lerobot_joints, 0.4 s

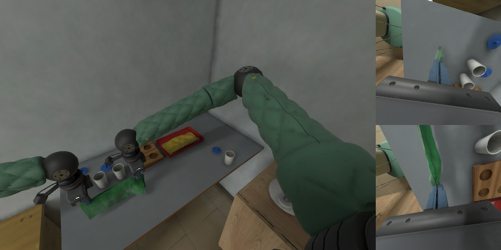R joints 95 27 -112 118 -96 70 -12, 612 15 171, 1 1 -100, 97 22 1, 2. L joints 89 56 -106 130 77 -77 -1, 569 211 171, 0 0 -100, 97 23 0, 2. Torso joints 855. Base. Camera 146 -30 746, 75 -31 -58, -38 -92 1
{"right_j1.pos": 95.2, "right_j2.pos": 27.3, "right_j3.pos": -111.6, "right_j4.pos": 117.9, "right_j5.pos": -96.3, "right_j6.pos": 70.4, "right_j7.pos": -12.0, "right_grip.pos": 2, "left_j1.pos": 88.6, "left_j2.pos": 55.8, "left_j3.pos": -106.2, "left_j4.pos": 130.3, "left_j5.pos": 77.1, "left_j6.pos": -77.3, "left_j7.pos": -0.8, "left_grip.pos": 2, "t1.pos": 855.3, "forward.pos": 0.0, "left.pos": 0.0, "turn_left.pos": 0.0}

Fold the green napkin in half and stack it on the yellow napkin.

{"right_j1.pos": 97.2, "right_j2.pos": 35.7, "right_j3.pos": -113.5, "right_j4.pos": 119.0, "right_j5.pos": -96.3, "right_j6.pos": 69.9, "right_j7.pos": -19.4, "right_grip.pos": 1, "left_j1.pos": 88.9, "left_j2.pos": 45.5, "left_j3.pos": -104.9, "left_j4.pos": 126.1, "left_j5.pos": 78.5, "left_j6.pos": -77.9, "left_j7.pos": 5.2, "left_grip.pos": 0, "t1.pos": 852.6, "forward.pos": 0.2, "left.pos": 0.0, "turn_left.pos": 0.0}
